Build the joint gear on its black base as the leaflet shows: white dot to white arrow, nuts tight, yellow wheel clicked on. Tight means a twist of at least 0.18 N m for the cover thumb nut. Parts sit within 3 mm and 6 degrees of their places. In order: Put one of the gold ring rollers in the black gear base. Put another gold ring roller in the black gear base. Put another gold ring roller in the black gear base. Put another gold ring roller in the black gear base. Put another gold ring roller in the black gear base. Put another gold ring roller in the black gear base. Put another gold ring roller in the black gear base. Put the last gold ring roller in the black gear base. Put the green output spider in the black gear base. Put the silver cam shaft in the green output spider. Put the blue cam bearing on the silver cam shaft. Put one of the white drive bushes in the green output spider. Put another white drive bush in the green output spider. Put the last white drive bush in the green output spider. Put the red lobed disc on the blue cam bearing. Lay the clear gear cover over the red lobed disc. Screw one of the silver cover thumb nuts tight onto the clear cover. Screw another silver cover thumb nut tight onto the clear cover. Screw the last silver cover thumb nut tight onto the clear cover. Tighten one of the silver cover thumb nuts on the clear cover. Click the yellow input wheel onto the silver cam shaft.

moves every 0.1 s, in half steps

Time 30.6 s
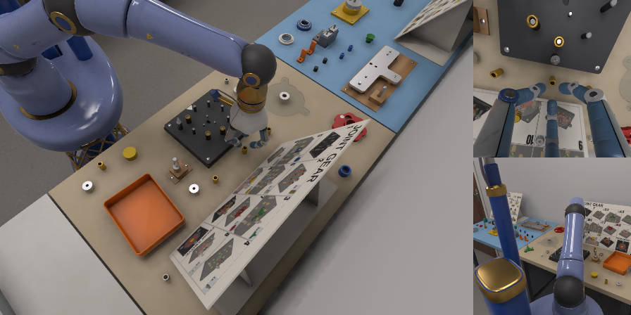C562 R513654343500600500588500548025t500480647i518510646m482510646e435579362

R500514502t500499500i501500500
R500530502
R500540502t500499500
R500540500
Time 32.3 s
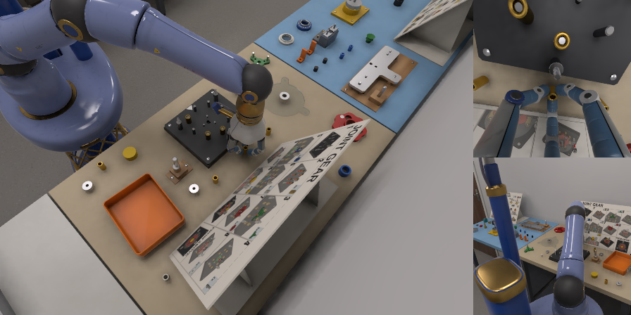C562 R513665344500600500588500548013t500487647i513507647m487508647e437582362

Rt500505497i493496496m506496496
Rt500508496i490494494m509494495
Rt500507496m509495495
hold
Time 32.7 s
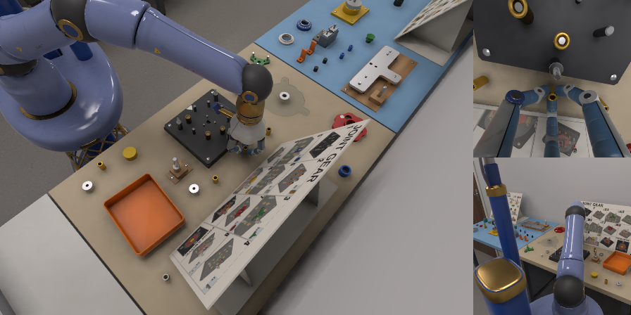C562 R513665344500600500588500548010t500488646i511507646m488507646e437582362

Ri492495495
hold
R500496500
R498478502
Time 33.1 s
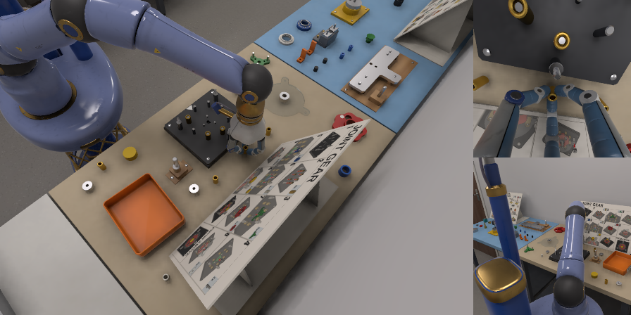C562 R513665344500600500588500548010t500488646i511507646m488507646e437582362

R498456504
R491436515500498500500
R484426527
R471428548
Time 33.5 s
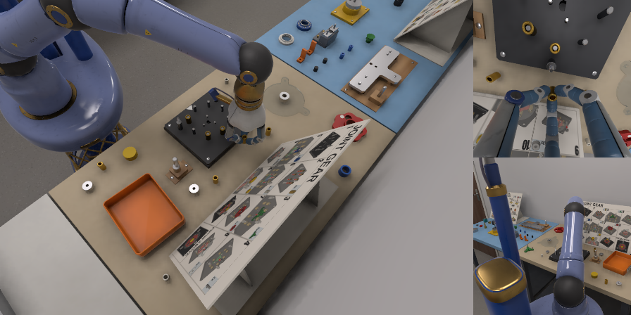C562 R512653347500600500587500549010t500488646i511507646m488507646e433576364

R463444567498500502500
R459468575
R461490571
R470510552
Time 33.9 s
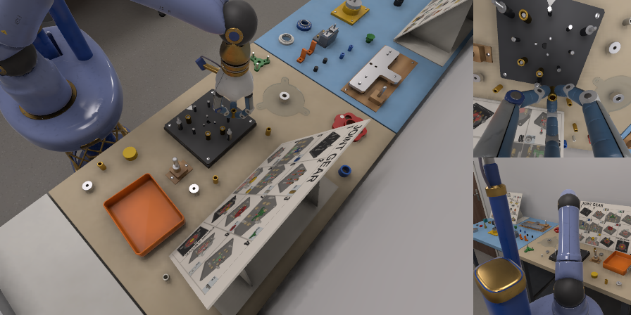C562 R503646361500600499587500549010t500488646i511507646m488507646e425564371

R480520533500498502500
R491520515
R496512504
R500506500
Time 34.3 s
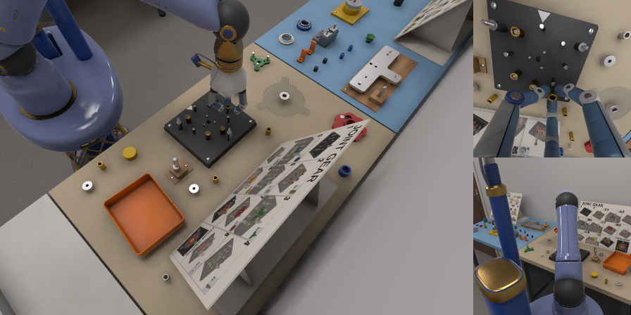C562 R501649366499600499587501550010t500488646i511507646m488507646e424563373

hold
hold
hold
R500512500
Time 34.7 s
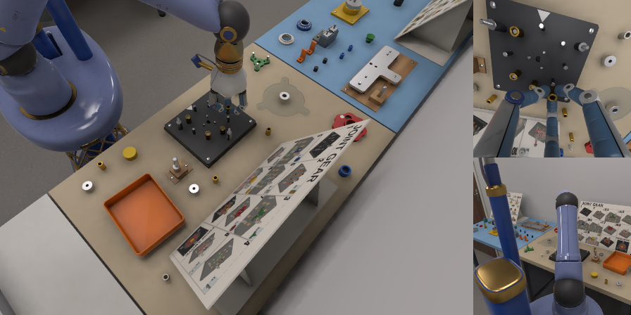C562 R501650366499600499587501550010t500488646i511507646m488507646e424563373

R500524502500500498500
R498526502e503502508
R498520500
R500520500i493494496m509496495
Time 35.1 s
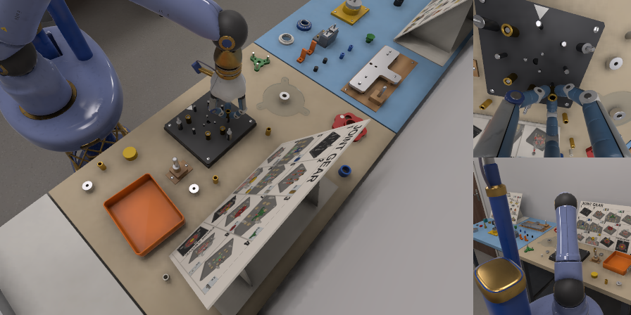C562 R501655366500600499587501550010t500488646i511507646m488507646e425564373

R500524498
R500526500
R500522500
R500512500
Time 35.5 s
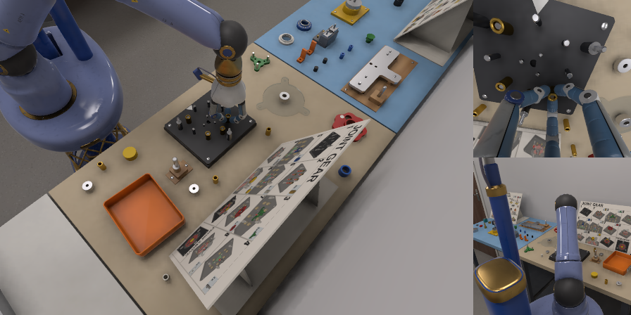C562 R501660366500600499587501550010t500488646i512506646m489507645e427566373

R498504500
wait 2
Rt500505498i494496497m506496497
Rt500502499i498499499m502499499
Rt500499500i501500500m499500500
Rt500499500i501501500m499501500
Rt500498500i502501500m499501500
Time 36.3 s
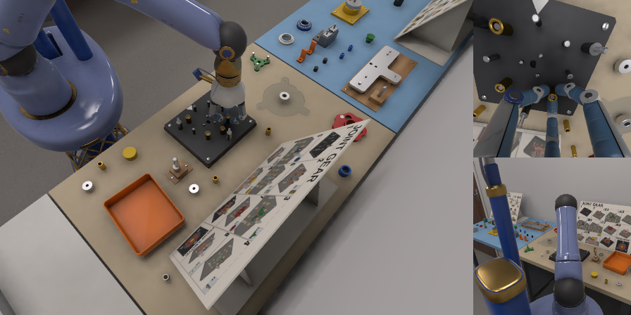C562 R501660366500600499587501550015t500486646i514507646m487508646e426566373

Rt500498500i502501500m498501500
Rt500496500i503502500m497502500
Rt500496500
Rt500496500i502502500
Ri502501500m498500500
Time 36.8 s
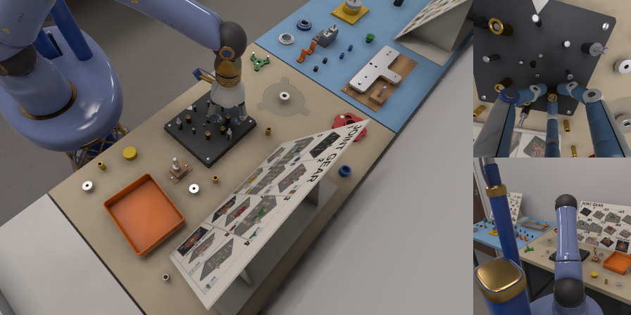C562 R501660366500600499587501550023t500481646i517509646m484510646e427566373

Ri501501500
Rm499500501
hold
Rt500499500
hold
R500496500
R500480500
R500462496
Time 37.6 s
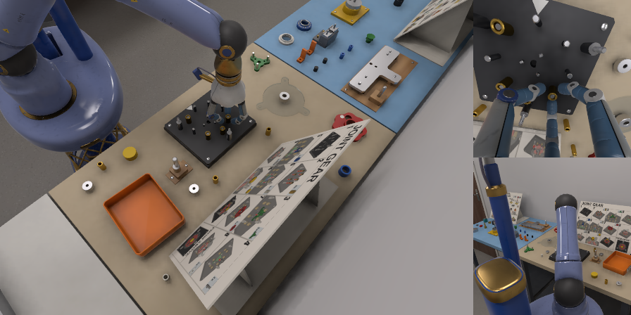C562 R501660366500600499587501550024t500479646i517510646m483510647e426565373

R497448480
R493444460
R491450436
R486462415
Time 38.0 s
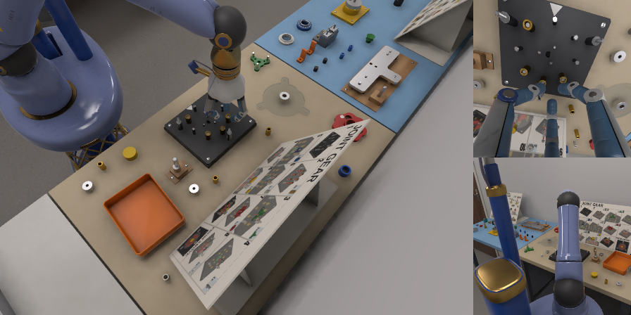C562 R500649360500600499587500550024t500479646i517510646m483510647e423562370

R485478403
R483490401502500500500
R485500401
R485510403
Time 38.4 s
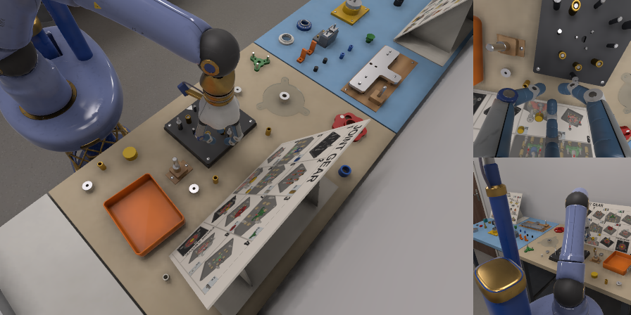C562 R497645340500600500587500550024t500479646i517510646m483510647e421564361

R486524413
R489534429
R493536454
R496534476
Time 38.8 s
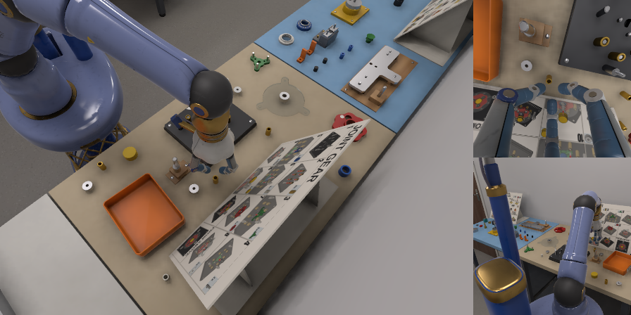C562 R494650322500600500587500550024t500479646i517510646m483510647e422568354

R497522490
hold
R498500500500500500500
hold
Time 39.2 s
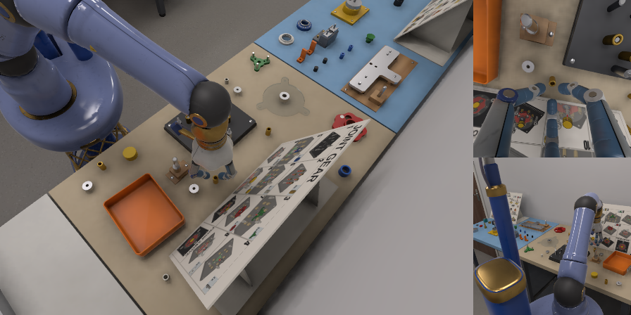C562 R494654320500600500587500550024t500479646i517510646m483510647e423569353

R500502500i501501501m499501500
R502514502
R502528502t500499500i501501500
R500538502
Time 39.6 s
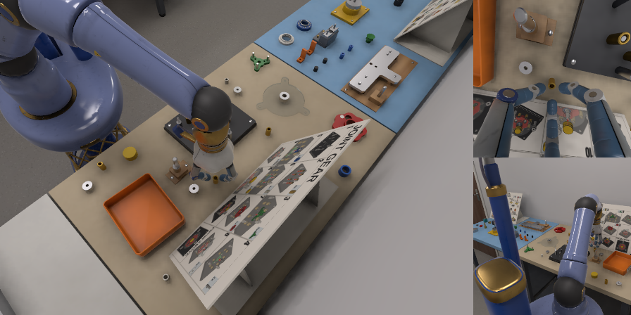C562 R494658321500600500587500550026t500479646i518511647m482511647e424570353

R498540500
R500534500
R500528500
hold
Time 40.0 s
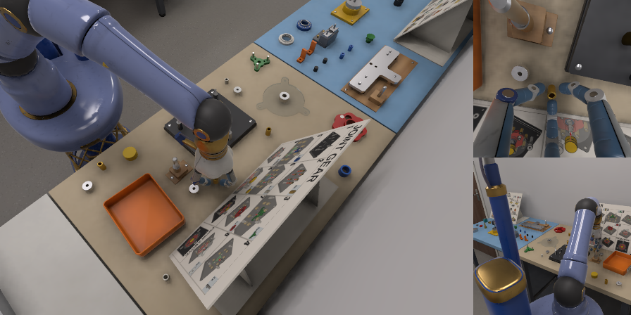C562 R494665321500600500587500550027t500478646i518511646m482511647e425572352

R498504500
R500500500
hold
Rt500502500i498499500m503498500
Rt500508500i496498500m505497500
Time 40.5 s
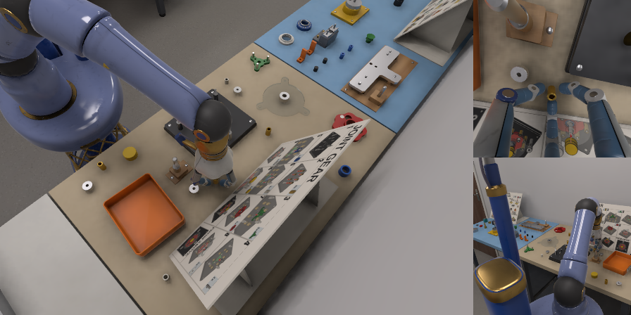C562 R494665321500600500587500550027t500478646i518511646m482511647e425572352

Rt500509500
Rt500504500i496498500m505497499
Rt500503500i496497500m504498500
Ri496497500m503498500
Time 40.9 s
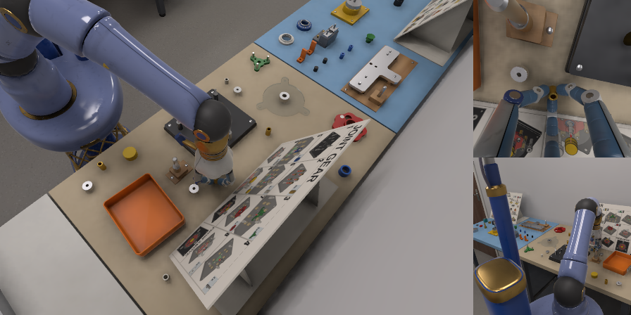C562 R494665321500600500587500550014t500486646i514508646m487508647e425572352

Rt500502499i498499498m502499498
Rt500505497i494497496m507496495
Rt500508496i491495494m510494494
Rm509495495
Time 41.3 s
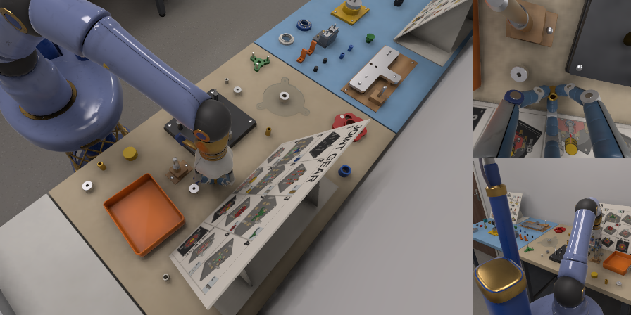C562 R494665321500600500587500550011t500488646i512507645m489507646e425572352

Rt500506497
Ri492496496
Rm508495496
hold
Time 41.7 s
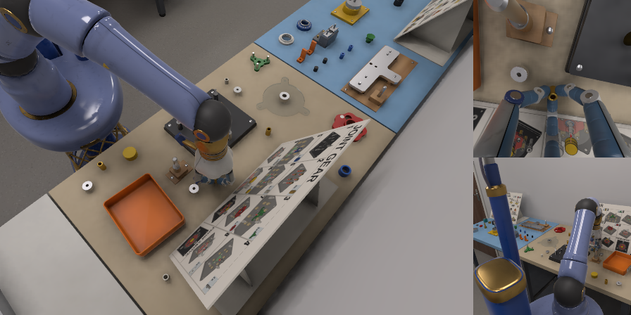C562 R494665321500600500587500550010t500488646i512507645m489507646e425572352

hold
R495478508500504502500
R489458521500508502500
R477446546500514500500
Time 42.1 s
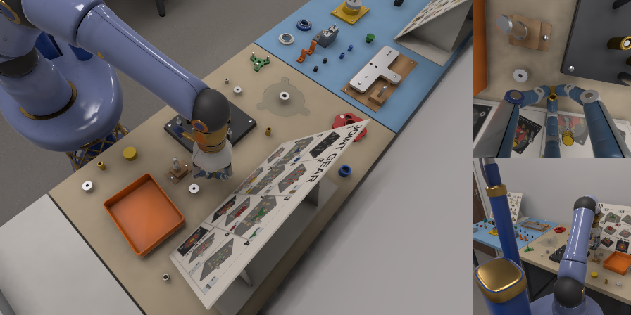C562 R492660324499600500589501546010t500488646i512507645m489507646e424570354

R467448569500522502500
R458450585500530502500
R454456591500534504500
R454462591500530504500
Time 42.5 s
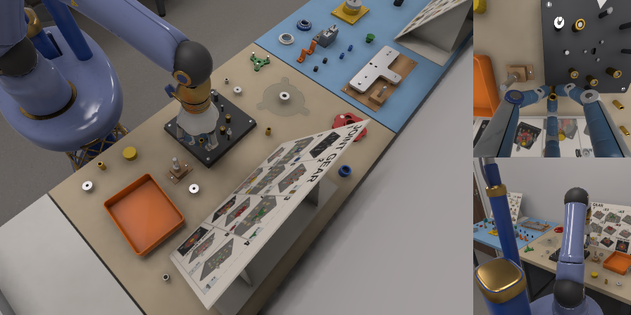C562 R484650342499600500597501526010t500488646i512507645m489507646e415557364

R458474585500526504500
R467490567500520504500
R477504546500512502500
R488510523500506502500
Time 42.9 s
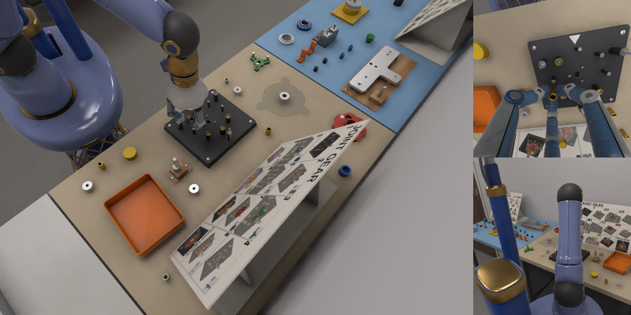C562 R477649354498600500599502514010t500488646i512507645m489507646e408551372

R497510508
R500506500
hold
hold
hold
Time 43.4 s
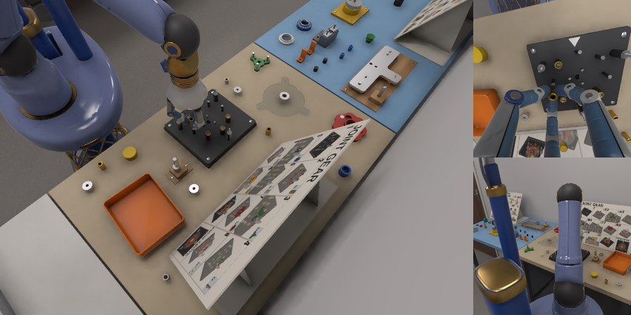C562 R477650355497600500599503513010t500488646i512507645m489507646e408551372

R500512498500500498500
R500524498
R500524500500500498500e508504505
R500520500
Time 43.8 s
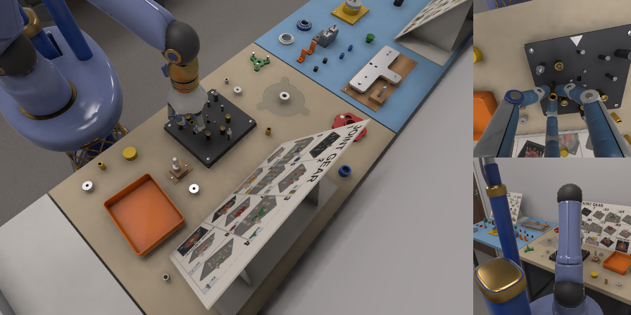C562 R477654354498600500599502513010t500488646i512507645m489507646e409552372

R500520502
R500524500
R500524500
R498522500
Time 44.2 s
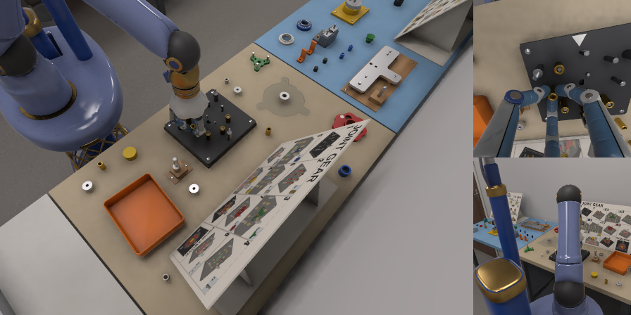C562 R477658354498600500599502513010t500488646i512507645m489507646e411553372

R498512500
hold
hold
R500500500t500505498i494497498m506496497
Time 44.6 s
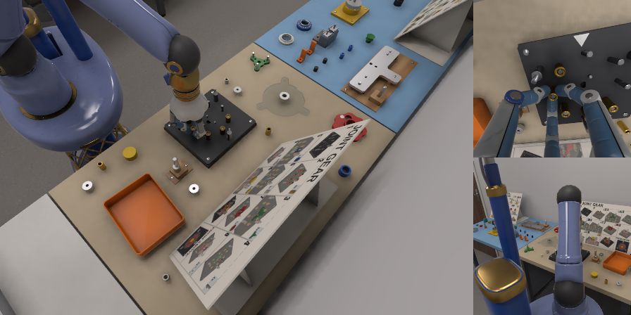C562 R477660354499600500599501513010t500488645i512507645m489507646e412554372

Rt500502499i498499499m502499499
Rt500499500i501500500m499500500
Rt500499500i501501500m499501500
Rt500498500i501501500m499501500
Rt500498500i502501500m498501500
Rt500496500i503502500m497502500
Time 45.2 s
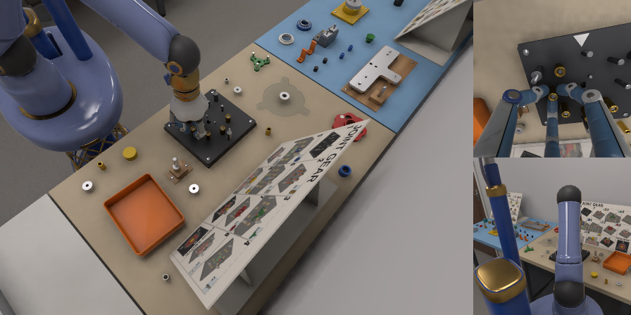C562 R477660354499600500599502513016t500485646i515509646m486508646e412554372

Rt500496500i502501500m497502500
Rt500496500m497501500
Ri501500500m498501500
Rt500498501
Ri501501501
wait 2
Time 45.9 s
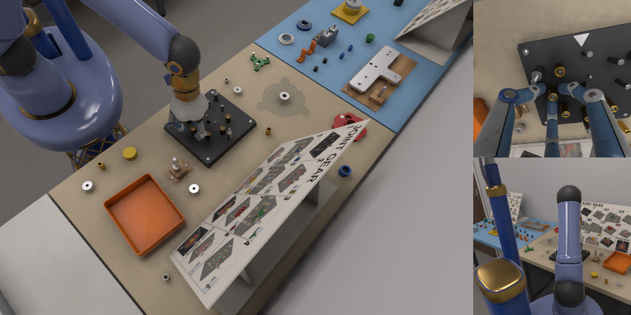C562 R477660354499600500599502513024t500480647i517510647m483510646e412554372

R500478500
R496456498
R473444490
R448446478
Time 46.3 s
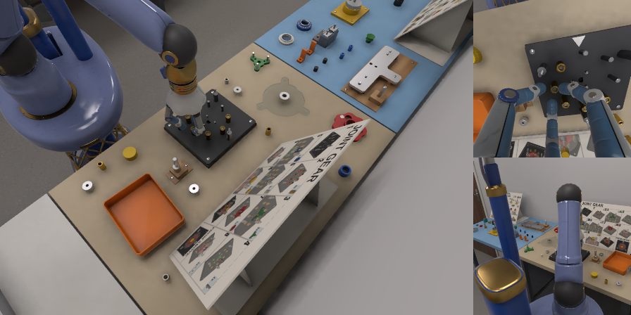C562 R475653354499600500599501513024t500480647i517511647m483510646e407551372

R425456467500502500500
R411468462
R403478459
R401486459500502502500
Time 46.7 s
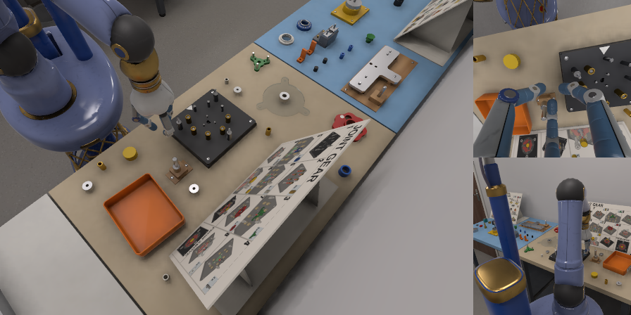C562 R460646347500600500599500513024t500480647i517511647m483510646e392544373

R401492457
R399498457500502500500
R399506457
R401514459500502502500
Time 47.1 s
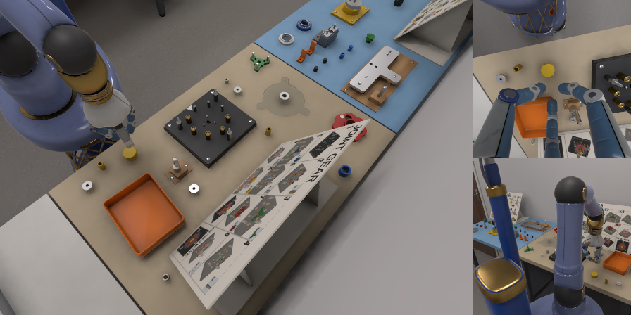C562 R436645337501600500599499511024t500480647i517511647m483510646e378541376

R411522460
R423530465
R446536476500500502500
R469536488
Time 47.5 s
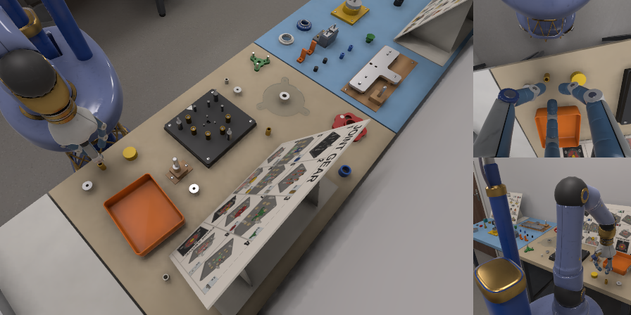C562 R420651330500600500599500511024t500480647i517511647m483510646e374540376

R486522495
hold
hold
R500500500
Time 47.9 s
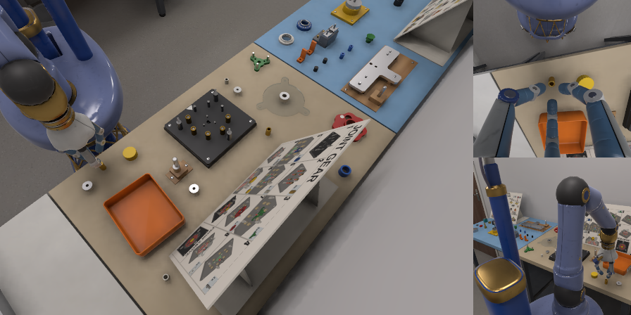C562 R418654329499600500599501511024t500480647i517511647m483510646e375541375

R500504500t500499500i501500500m498501501
R500516498500502500500
R502530498
R502540498
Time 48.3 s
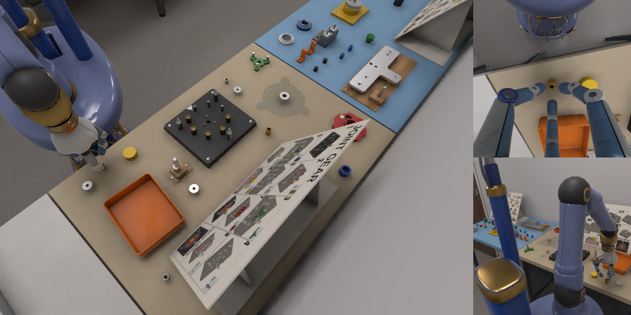C562 R419658329499600500600501510027t500479647i518511647m481511647e377541373

R500540498500500498500
R498536500
R498528500
R500516500
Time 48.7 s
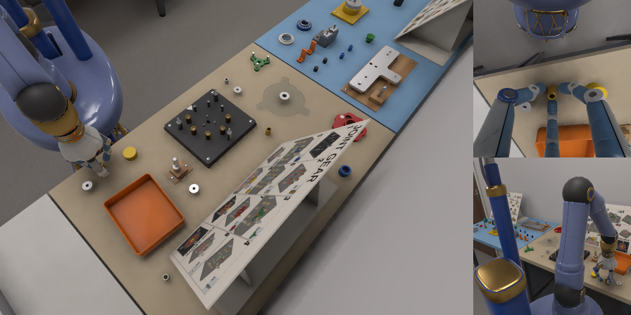C562 R419665328500600500600500510027t500479647i518511647m481511647e382542369

hold
hold
hold
Rt500506500i495497500m505497500
hold
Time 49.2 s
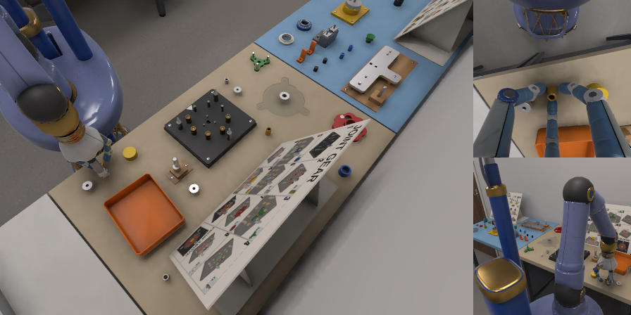C562 R419666329500600500600500510025t500480647i517510647m482511647e383543369

Rt500506500i495497500m505497500
Rt500505500i495497500m505497500
Rt500504498i495497497m505497497
Rt500507497i491495495m509494495
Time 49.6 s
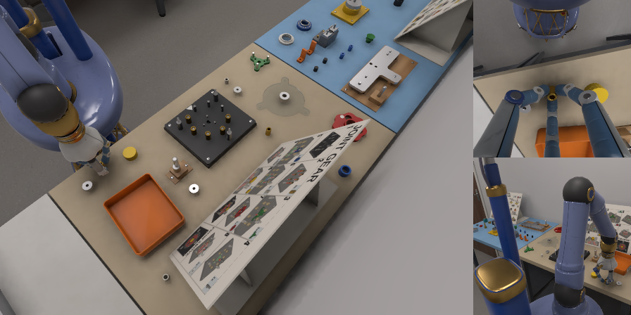C562 R419666329500600500600500510012t500486647i512507647m487508647e383543369

Rt500508496i490494494m511494494
Rm510494495
hold
hold
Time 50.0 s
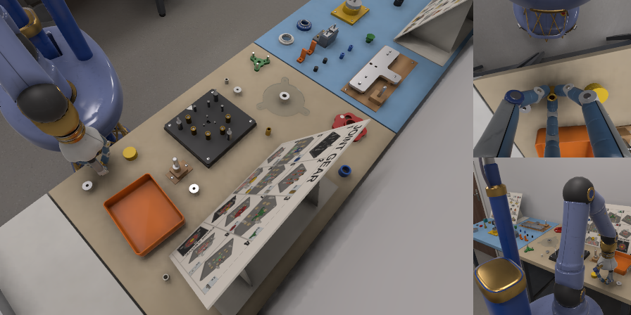C562 R419666329500600500600500510010t500487646i511506646m489507646e383543369

R509482507m509494495
R521466517
R544460533
R566464549500500502500
